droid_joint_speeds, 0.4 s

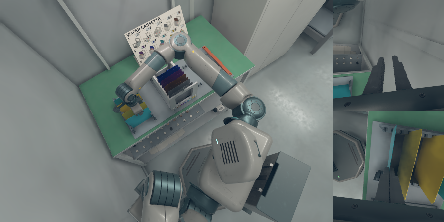R joints 102 19 -96 99 -79 86 14, 572 -20 1008, 0 0 -100, 91 -42 0, 0. L joints 12 141 52 136 -35 95 -124, 248 288 1303, 24 37 -90, 6 92 39, 20. Torso joints 685. Base. Camera 147 148 1948, 29 -25 -92, -83 -54 -12

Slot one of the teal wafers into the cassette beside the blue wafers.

[0.17, -0.01, 0.13, -0.08, 0.19, 0.17, -0.05, 1.00, 0.00, 0.00, 0.00, 0.00, 0.00, 0.00, 0.00, 0.84, 0.000, 0.000, 0.000, 0.000]
